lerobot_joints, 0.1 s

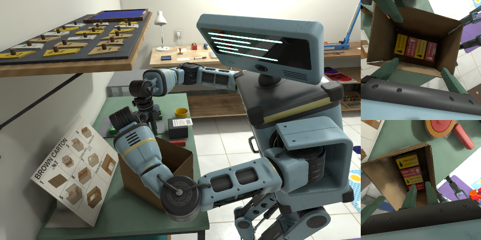R joints 116 21 -86 82 -77 95 94, 517 -73 237, -14 10 -99, -54 -84 -1, 24. L joints 100 21 -64 82 -86 101 -63, 517 66 234, -19 -29 -94, -84 55 0, 110. Torso joints 449. Base. Camera 325 745 802, 7 -85 -51, -100 -6 -4
{"right_j1.pos": 115.6, "right_j2.pos": 21.3, "right_j3.pos": -86.4, "right_j4.pos": 81.6, "right_j5.pos": -77.2, "right_j6.pos": 94.5, "right_j7.pos": 94.0, "right_grip.pos": 22, "left_j1.pos": 99.8, "left_j2.pos": 21.4, "left_j3.pos": -63.5, "left_j4.pos": 81.6, "left_j5.pos": -85.9, "left_j6.pos": 101.3, "left_j7.pos": -63.0, "left_grip.pos": 100, "t1.pos": 448.9, "forward.pos": 0.0, "left.pos": 0.0, "turn_left.pos": 0.0}

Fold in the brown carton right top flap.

{"right_j1.pos": 112.5, "right_j2.pos": 22.2, "right_j3.pos": -87.8, "right_j4.pos": 83.3, "right_j5.pos": -79.6, "right_j6.pos": 91.5, "right_j7.pos": 94.0, "right_grip.pos": 22, "left_j1.pos": 96.7, "left_j2.pos": 21.8, "left_j3.pos": -65.0, "left_j4.pos": 81.9, "left_j5.pos": -88.1, "left_j6.pos": 98.6, "left_j7.pos": -64.9, "left_grip.pos": 100, "t1.pos": 448.7, "forward.pos": 0.0, "left.pos": 0.1, "turn_left.pos": 0.0}
